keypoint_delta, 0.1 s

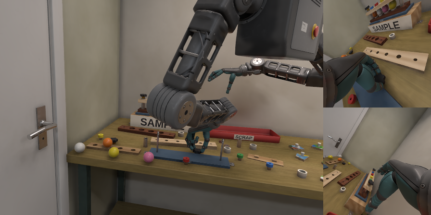R 319 128 1202, -49 87 5, -86 -50 11, 96, tips 15 -12 123, 21 106 124, 4 106 125, -13 107 122. L 178 372 901, 1 100 1, 80 0 -60, 30, tips 14 -23 124, 24 -67 125, 6 -68 125, -10 -40 63. Base. Camera 1263, 1 22 98, 100 -6 0

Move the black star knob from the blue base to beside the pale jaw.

L500501500504500497496500503t500502500i500498500m501498500r500500502 B500500500
